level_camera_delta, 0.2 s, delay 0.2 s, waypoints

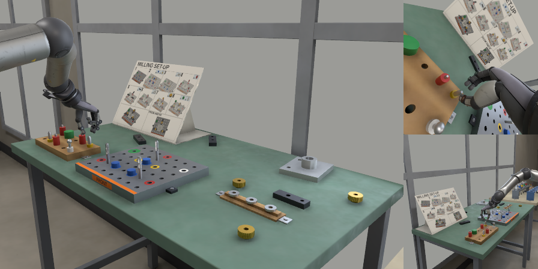R -378 341 1216, 0 100 0, 71 0 70, 21, tips 13 23 104, 20 56 105, 5 56 105, -9 34 55. Base. Camera 421, 0 28 96, 100 0 0

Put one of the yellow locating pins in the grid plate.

R499503501501500500501t500500500i500500500m500501500r501500499 B500500500
